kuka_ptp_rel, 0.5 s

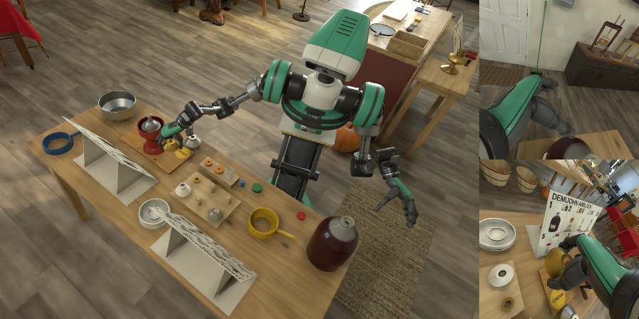R joints 11 45 22 110 14 -105 49, 415 -553 233, 1 -1 -100, 41 -91 1, 60, tips 14 7 125, 24 83 125, 6 80 125, -10 41 62, -21 40 56. L joints 19 13 8 135 -14 -94 85, 498 353 340, 79 -14 -59, -17 -99 0, 96, tips 15 12 123, 21 -106 124, 4 -106 125, -13 -107 122, -28 -104 102. Torso joints 300. Base. Camera 1197 -58 1182, -65 -15 -74, -32 94 9

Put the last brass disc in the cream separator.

R: PTP_REL {A1 -4.41, A2 3.36, A3 17.98, A4 -4.80, A5 3.54, A6 0.40, A7 -11.41}
R: GRIP(56.7)
